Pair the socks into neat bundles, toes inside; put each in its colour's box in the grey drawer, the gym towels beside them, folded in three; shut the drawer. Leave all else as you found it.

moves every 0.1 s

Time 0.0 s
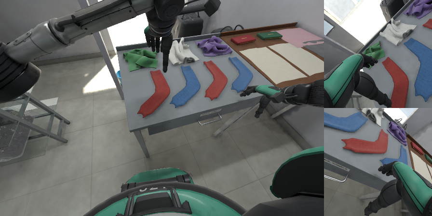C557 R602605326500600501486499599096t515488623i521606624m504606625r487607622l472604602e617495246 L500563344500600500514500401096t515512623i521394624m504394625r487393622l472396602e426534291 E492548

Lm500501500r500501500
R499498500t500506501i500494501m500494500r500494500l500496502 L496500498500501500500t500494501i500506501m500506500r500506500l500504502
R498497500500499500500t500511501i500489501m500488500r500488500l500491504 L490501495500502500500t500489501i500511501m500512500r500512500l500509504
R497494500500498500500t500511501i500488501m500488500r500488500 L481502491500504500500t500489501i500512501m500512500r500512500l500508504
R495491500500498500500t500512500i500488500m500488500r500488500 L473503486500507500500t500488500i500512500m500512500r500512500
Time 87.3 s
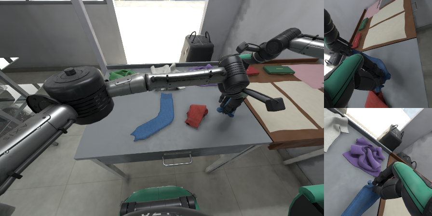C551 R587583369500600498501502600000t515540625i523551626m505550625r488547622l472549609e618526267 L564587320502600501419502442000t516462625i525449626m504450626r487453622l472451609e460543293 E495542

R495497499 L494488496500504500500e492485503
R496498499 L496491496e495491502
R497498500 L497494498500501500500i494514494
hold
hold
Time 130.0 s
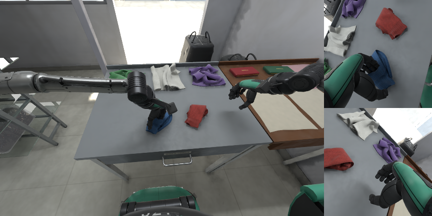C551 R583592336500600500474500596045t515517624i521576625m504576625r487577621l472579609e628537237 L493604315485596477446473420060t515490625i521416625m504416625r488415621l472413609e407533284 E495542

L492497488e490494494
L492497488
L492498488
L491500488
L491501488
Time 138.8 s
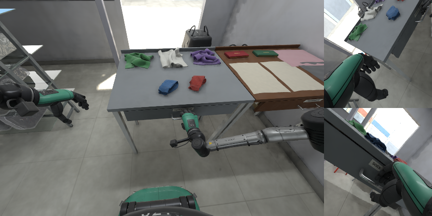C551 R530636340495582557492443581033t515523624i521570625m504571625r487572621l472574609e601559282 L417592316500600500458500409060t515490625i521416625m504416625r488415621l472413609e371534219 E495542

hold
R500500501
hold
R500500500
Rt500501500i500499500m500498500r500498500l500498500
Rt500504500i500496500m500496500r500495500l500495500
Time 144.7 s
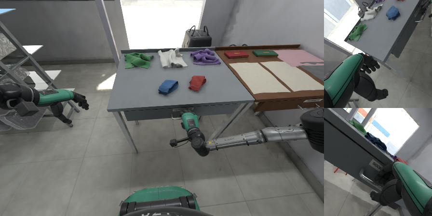C551 R530636341494582557492443581030t515524625i521569625m504568625r488569622l472571610e601559282 L417592316500600500458500409060t515490625i521416625m504416625r488415621l472413609e371534219 E495542

R500499502
R500499502
R500501503
R499503504
R499504504
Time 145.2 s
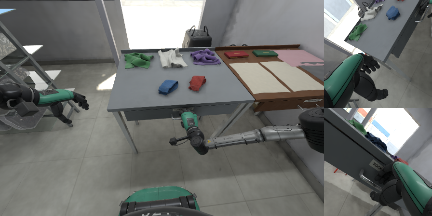C551 R530637343494582557492443581030t515524625i521569625m504569625r488569622l472571610e600559282 L417592316500600500458500409060t515490625i521416625m504416625r488415621l472413609e371534219 E495542

R500504503
R500503502
R500503502
hold
hold
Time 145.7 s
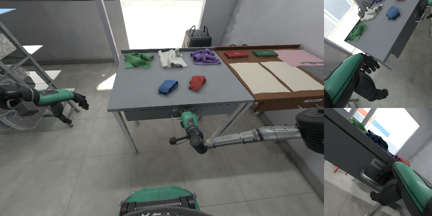C551 R530638344494582557492443582030t515524625i521569625m504569625r488569622l472571610e599560283 L417592316500600500458500409060t515490625i521416625m504416625r488415621l472413609e371534219 E495542

Rt500502500i500501500r500499500l500499500
Rt500507500i500496500m500496500r500495500l500495500
hold
Rt500506499m500496500r500495500l500494500
Rt500505500i500496500m500496500r500495500l500494500
Rt500504500i500496500m500496500r500495500l500494500
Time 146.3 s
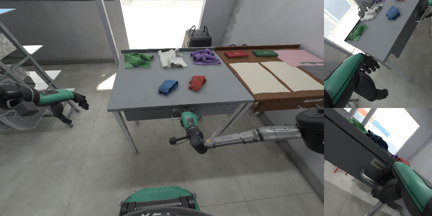C551 R530638344494582557492443582016t515533624i521564625m504563625r488562622l472563610e599560283 L417592316500600500458500409060t515490625i521416625m504416625r488415621l472413609e371534219 E495542

Rm500496500r500495500l500494500
Rt500504500i500496500m500496500r500495500l500494500
Rt500504500i500496500m500496500r500495500l501494500
Rt500505500i500496500m500495500r500500499l501495499
Rt500505500i500496500m500495500
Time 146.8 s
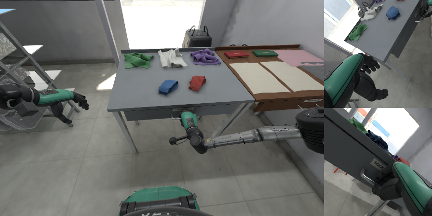C551 R530638344495582557492443581005t515538625i521558625m504557625r487558622l473554609e599560283 L417592316500600500458500409060t515490625i521416625m504416625r488415621l472413609e371534219 E495542

Rt500503500i500496500m500495500
Rt500500499i500496501m500501500
Rt500503499i500499500m500499499l500500501
Rt502519493i499492496m500495497r500499500l500499500
Rt504533484i499485492m501490495r500497499
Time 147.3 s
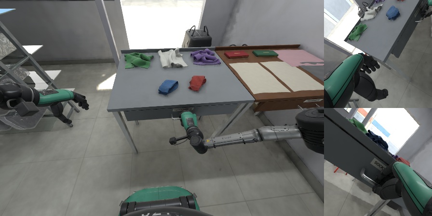C551 R530638344495582557491443582000t515541624i521555625m504556625r487559621l472555610e599560283 L417592316500600500458500409060t515490625i521416625m504416625r488415621l472413609e371534219 E495542

Rt506540477i499480490m501487494r501495498l501496499
Rr501494498
Rl501495498
Rt505537478m501490495l501494498
Ri502481491m501491495
Rl502495498
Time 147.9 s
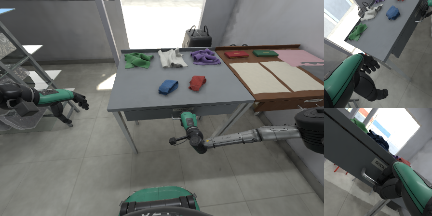C551 R530639344495582557490443581000t515542624i518554624m505553625r488557621l472555610e599560283 L417592316500600500458500409060t515490625i521416625m504416625r488415621l472413609e371534219 E495542

hold
hold
hold
Ri497483492
hold
hold
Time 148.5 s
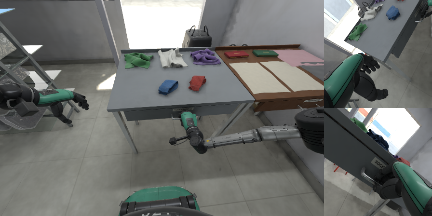C551 R530639344496582557490443581000t516543624i525553624m505552625r488557621l473555609e599560283 L417592316500600500458500409060t515490625i521416625m504416625r488415621l472413609e371534219 E495542

R499497498t505538478m500491495r500496499l500497499
R499497496
R500497493
R500497488
R500497485
R500496482
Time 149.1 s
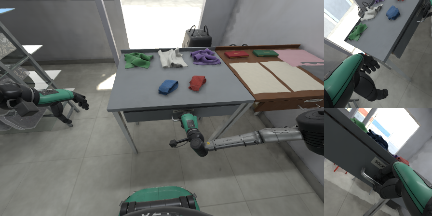C551 R530639341496582557491443582000t516543623i526554625m505553625r488558622l473556609e600560281 L417592316500600500458500409060t515490625i521416625m504416625r488415621l472413609e371534219 E495542

R500496481
R501497480
R501497480
R500496480
R500496481
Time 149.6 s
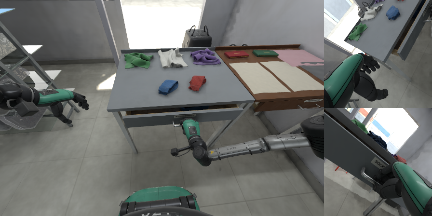C551 R531639332496582557491443582000t516543624i526554625m505553625r488558622l473556609e603562278 L417592316500600500458500409060t515490625i521416625m504416625r488415621l472413609e371534219 E495542

R500496481
R500496480
R500496480
R501496480
R501496480
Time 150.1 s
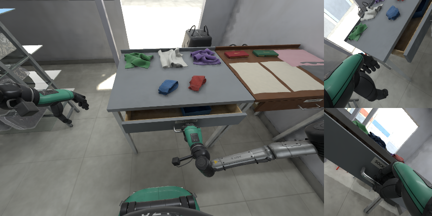C551 R532639323496582557491443582000t516543624i526554625m505553625r488558622l473556609e605563275 L417592316500600500458500409060t515490625i521416625m504416625r488415621l472413609e371534219 E495542

R500496480
R500496480
R500496480
R500496480
R500496480
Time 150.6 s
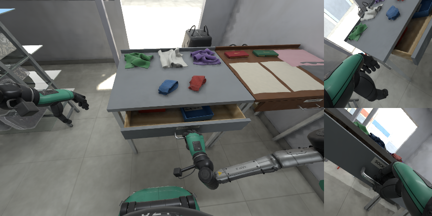C551 R533639314496582557491443582000t516543624i526554625m505553625r488558622l473556609e606565272 L417592316500600500458500409060t515490625i521416625m504416625r488415621l472413609e371534219 E495542

R500496480
R500496481
R500496480
R500496480
R500496480
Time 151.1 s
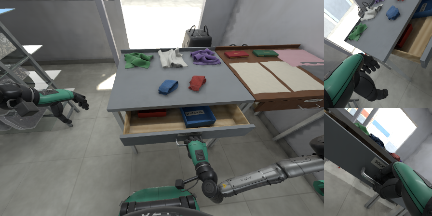C551 R534639305496582557491443582000t516543624i526554625m505553625r488558622l473556609e607566269 L417592316500600500458500409060t515490625i521416625m504416625r488415621l472413609e371534219 E495542

R500496480
R500496480
R500496480
R500496480
R500496480
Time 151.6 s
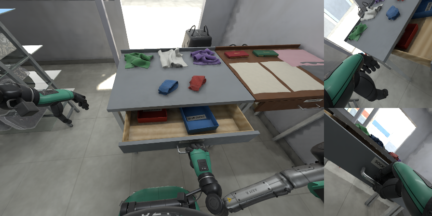C551 R534639296496582557491443581000t516543624i526554625m505553625r488558622l473556609e608569266 L417592316500600500458500409060t515490625i521416625m504416625r488415621l472413609e371534219 E495542

R500496483
R500496485
R500496488
R499496491
hold
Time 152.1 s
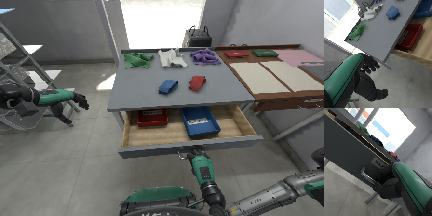C551 R535639290496582557491443582000t516543624i526554625m505552625r488558622l473556609e608570264 L417592316500600500458500409060t515490625i521416625m504416625r488415621l472413609e371534219 E495542

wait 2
R499496497
R499496495
R499496494
R499495493499500502500
R499495492
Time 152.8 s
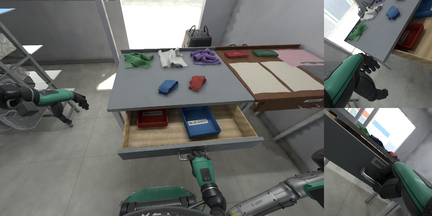C551 R535639288496582556491443582000t516543624i526554625m505553625r488558622l473556609e609570264 L417592316500600500458500409060t515490625i521416625m504416625r488415621l472413609e371534219 E495542

R499496491499500501500
R499496491499500501500
R499495492499500502500
R499495492499500502500
R499495492499500502500
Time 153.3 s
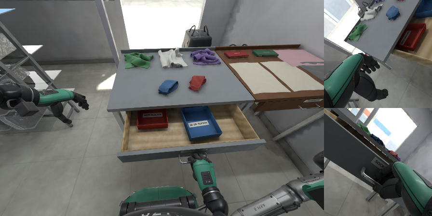C551 R535639285496584555491445583000t516543624i526554625m505553625r488558622l473556609e609570263 L417592316500600500458500409060t515490625i521416625m504416625r488415621l472413609e371534219 E495542

R499495491499500502500
R499496491499500501500
R499496492499500501500
R499495492499500502500
R499495492498500502500
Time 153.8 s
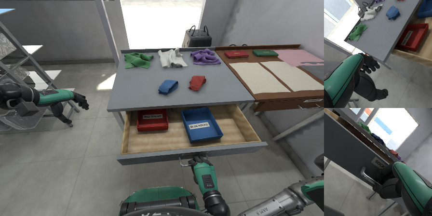C551 R536639282496585553491447584000t516543624i526554625m505553625r488558622l473556609e609571262 L417592316500600500458500409060t515490625i521416625m504416625r488415621l472413609e371534219 E495542

R499495491
R499495491
R499495491499500502500
R499495492
R499495492499500501500
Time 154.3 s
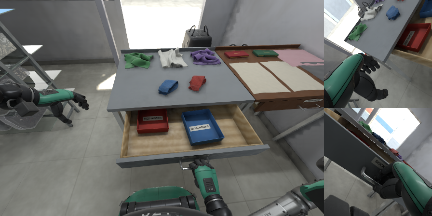C551 R536639279496586551490449585000t516543624i526554625m505553625r488557622l473556609e610571261 L417592316500600500458500409060t515490625i521416625m504416625r488415621l472413609e371534219 E495542

R499495492499500501500
R499495491498500502500
R499495491
R499495492
R499495492499501501500
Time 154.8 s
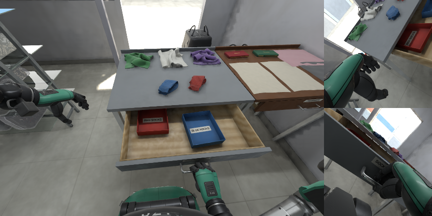C551 R536639276496587549490450586000t516543624i526554625m505553625r488557622l473556609e610571260 L417592316500600500458500409060t515490625i521416625m504416625r488415621l472413609e371534219 E495542

R499495492
R499495492499500502500
R499495492499500502500
R499495491498500502500
R499495491
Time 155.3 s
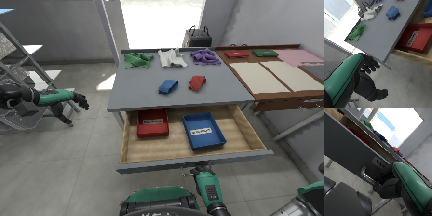C551 R537639273497588547490453587000t516543624i526554625m505553625r488557622l473556609e610571259 L417592316500600500458500409060t515490625i521416625m504416625r488415621l472413609e371534219 E495542

R499495492499500501500
R499495492499500501500
R499495492
R499495491499500502500
R499495491498500502500
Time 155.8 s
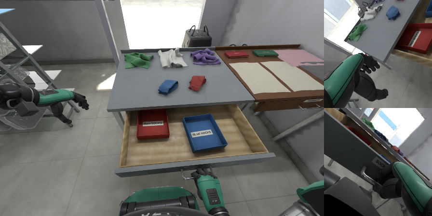C551 R537639270497589546490454588000t516543624i526554625m505553625r488557622l473556609e611572258 L417592316500600500458500409060t515490625i521416625m504416625r488415621l472413609e371534219 E495542

R499495492
R499495493
R499495493499501501500
hold
R499495496
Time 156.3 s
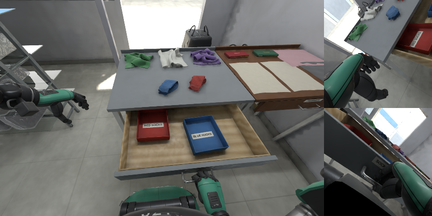C551 R537639267498590544490456589000t516543624i526554625m505553625r488557622l473556609e611572257 L417592316500600500458500409060t515490625i521416625m504416625r488415621l472413609e371534219 E495542

R499495497500500502500
hold
hold
Rt502524488i495489495m500494497r500497499l500499500
R499494497t500504499i499498500m500499500r500499500l500499500e504498494
Rt500499500i501501500m500501500r500501500l500501500
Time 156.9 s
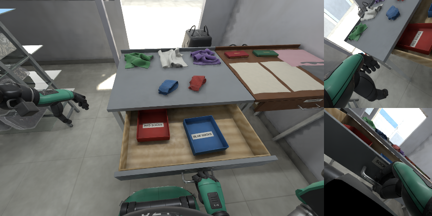C551 R537639267497590544490456589000t516542624i524555625m505553625r487558622l473555609e611572256 L417592316500600500458500409060t515490625i521416625m504416625r488415621l472413609e371534219 E495542

R499495497t500499500i502501500m500501500r500502500l500502500
Rt500499499i501501499m500501499r500502499
Rt500499499i500501499m500501498r500502499l500504500
R500496498t500493499i500506499m500506498r500506499l499509500
R500494497t500486500i497513500m500512499r500511500l500509500e504498493
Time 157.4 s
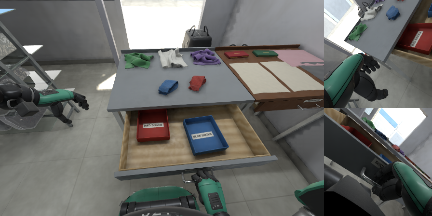C551 R537638267496590544491456589007t516537624i527559625m505559625r487562621l473560609e612572256 L417592316500600500458500409060t515490625i521416625m504416625r488415621l472413609e371534219 E495542

R500491496t499485500i494514500m500513499r500509500l500508500e506497490
R501490496t499486500i496507500m499507500r500504500l499506500e507495491
R502487497t499487500i497499500m499501500r500499500l499504500e509492489
R504485498t499489501m500498501e512489486
R509489499501499501500e514485484
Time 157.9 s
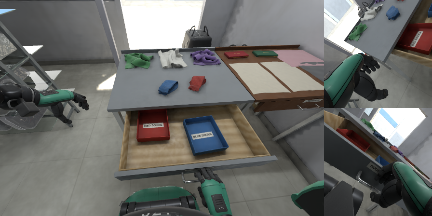C551 R538632266496590544491456589033t515521623i521569625m504569625r487569621l473570609e616568250 L417592316500600500458500409060t515490625i521416625m504416625r488415621l472413609e371534219 E495542

R515495499503498501500t500503501e515480483
R524497500505497501500t500506500e517471482
R531496501506496502500t500506500
R538493501508494503500t500504500
R542488502509493503500
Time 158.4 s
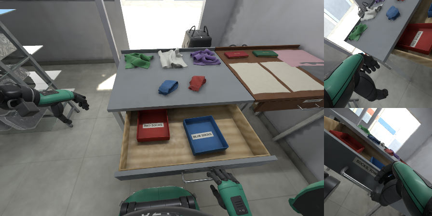C551 R551629266490585551486448584028t515525624i521568625m504568625r487569621l472570609e625551241 L417592316500600500458500409060t515490625i521416625m504416625r488415621l472413609e371534219 E495542

R541482502507493502500
R538477503505492502500
R533472506505491502500e499442480
R526471509504490501500
R514476515500489499500
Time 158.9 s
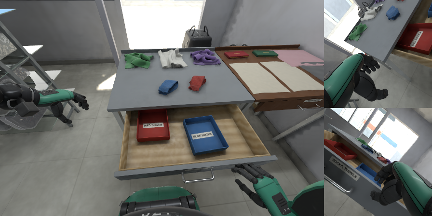C551 R570616269479580557475440576027t515526624i521568625m504568625r487569621l472570609e627520229 L417592316500600500458500409060t515490625i521416625m504416625r488415621l472413609e371534219 E495542

R503483522495489497500
R496488528493488496500
R493489533492488496500
R491490537492488496500
R489490538492488496500
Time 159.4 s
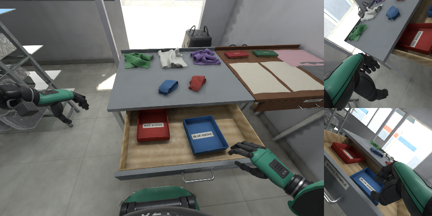C551 R568610284474588541454452575027t515526624i521568625m504568625r487569621l472570609e622504226 L417592316500600500458500409060t515490625i521416625m504416625r488415621l472413609e371534219 E495542

R487489537493489495500
R484488537493490494500
R480487537493491493500
R478488536494493493500e506513515
R479489530495494494500e504510521
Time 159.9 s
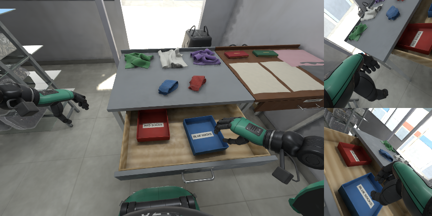C551 R559604303479595524437468571027t515526624i521568625m504568625r487569621l472570609e623507230 L417592316500600500458500409060t515490625i521416625m504416625r488415621l472413609e371534219 E495542

R482491522496495496500e497497530
R483493519497496497500e491484537
R481493521497496496500e484478544
R476492524496496495500e477476548
R472491526496495495500e471476548
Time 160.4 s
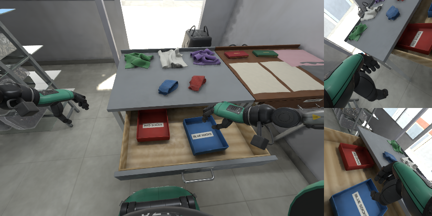C551 R549600314486598514428480567027t515526624i521568625m504568625r487569621l472570609e617499251 L417592316500600500458500409060t515490625i521416625m504416625r488415621l472413609e371534219 E495542

R468490528496495495500
R465489529496494495500
R463489528496494495500
R465490527496495496500
R469491523496496496500
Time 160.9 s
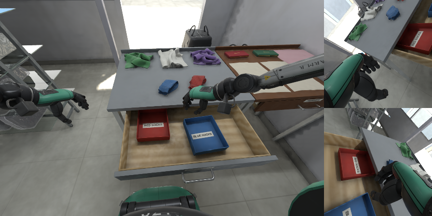C551 R531595328495600504420494560027t515526624i521568625m504568625r487569621l472570609e597490273 L417592316500600500458500409060t515490625i521416625m504416625r488415621l472413609e371534219 E495542

R474492519497497497500
R481494514499497498500
R488496509499498499500
R495498505
hold
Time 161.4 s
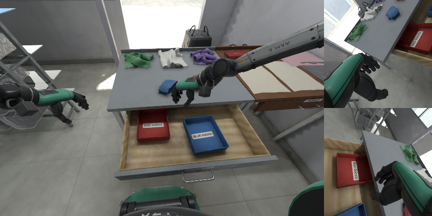C551 R521593335499600499417499556027t515526624i521568625m504568625r487569621l472570609e588489280 L417592316500600500458500409060t515490625i521416625m504416625r488415621l472413609e371534219 E495542

R500499500
hold
hold
B500499500
B501498500
R501500500 B502497500
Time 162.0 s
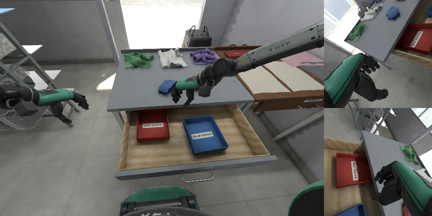C551 R521593335498600500417499556027t515526624i521568625m504568625r487569621l472570609e588489280 L417592316500600500458500409060t515490625i521416625m504416625r488415621l472413609e371534219 E495542

B502495500
B502494500
B503493501
B504492501
B504491500
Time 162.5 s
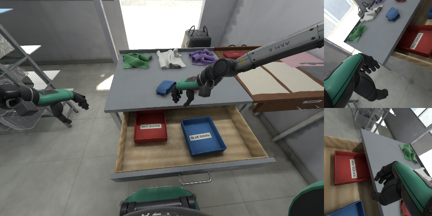C551 R521593335498600500418499557027t515526624i521568625m504568625r487569621l472570609e588489280 L417592316500600500458500409060t515490625i521416625m504416625r488415621l472413609e371534219 E495542

B504491500
B504490500
B504490501
B504491501
B504491500
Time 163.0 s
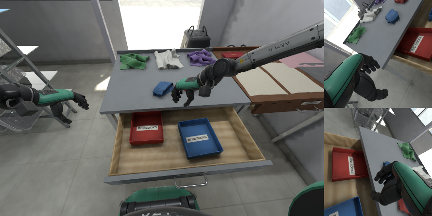C551 R521593335498600500418499557027t515526624i521568625m504568625r487569621l472570609e588489279 L417592316500600500458500409060t515490625i521416625m504416625r488415621l472413609e371534219 E495542

B504491500
B503492500
B503494500
B503495500
B502496501
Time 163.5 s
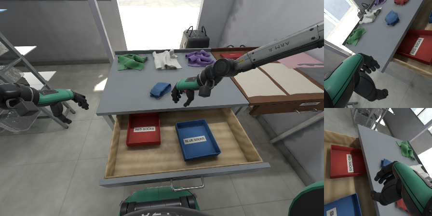C551 R521593335498600500418499557027t515526624i521568625m504568625r487569621l472570609e588489280 L417592316500600500458500409060t515490625i521416625m504416625r488415621l472413609e371534219 E495542

B501497501
hold
hold
B500499500
hold
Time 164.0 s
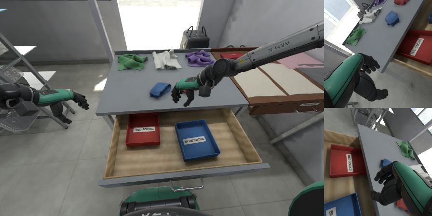C551 R521593335499600500417499556027t515526624i521568625m504568625r487569621l472570609e589489280 L418592316500600500458500409060t515490625i521416625m504416625r488415621l472413609e371534219 E495542

B501499500
B501498500
hold
B501498500
B501497500
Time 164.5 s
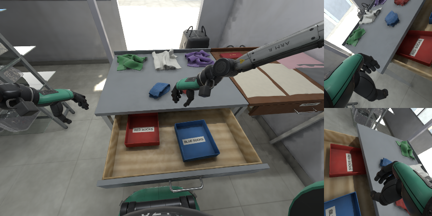C551 R521593335498600500417499556027t515526624i521568625m504568625r487569621l472570609e588489280 L417592316500600500458500409060t515490625i521416625m504416625r488415621l472413609e371534219 E495542

B501497500
B501497500
B502496500
B502496500
B502496500
